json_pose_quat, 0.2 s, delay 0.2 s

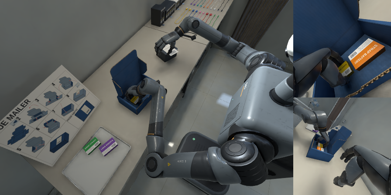R 581 -260 956, 20 31 -93, 53 76 37, 62, tips 17 8 124, 27 86 125, 6 87 125, -16 86 121. L 603 57 821, 1 12 -99, -99 11 1, 40, tips 17 -17 124, 26 -73 125, 6 -73 124, -15 -72 121. Base. Camera 270 418 1565, 31 -45 -84, -85 -52 -4
{"right": {"position": [0.581, -0.260, 0.956], "rotation": [0.052, 0.292, 0.937, 0.182], "gripper": 0.062, "thumb": [0.017, 0.008, 0.124], "index": [0.027, 0.086, 0.125], "middle": [0.006, 0.087, 0.125], "ring": [-0.016, 0.086, 0.121]}, "left": {"position": [0.603, 0.057, 0.821], "rotation": [0.044, -0.667, 0.743, 0.044], "gripper": 0.040, "thumb": [0.017, -0.017, 0.124], "index": [0.026, -0.073, 0.125], "middle": [0.006, -0.073, 0.124], "ring": [-0.015, -0.072, 0.121]}, "base": [0.000, 0.000, 0.000]}

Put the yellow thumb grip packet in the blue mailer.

{"right": {"gripper": 0.063, "thumb": [0.017, 0.007, 0.124], "index": [0.027, 0.086, 0.124], "middle": [0.006, 0.086, 0.125]}, "left": {"position": [0.603, 0.057, 0.820], "rotation": [0.043, -0.667, 0.743, 0.045], "gripper": 0.043, "thumb": [0.017, -0.015, 0.124], "index": [0.026, -0.075, 0.125], "middle": [0.006, -0.075, 0.124], "ring": [-0.015, -0.074, 0.121]}}
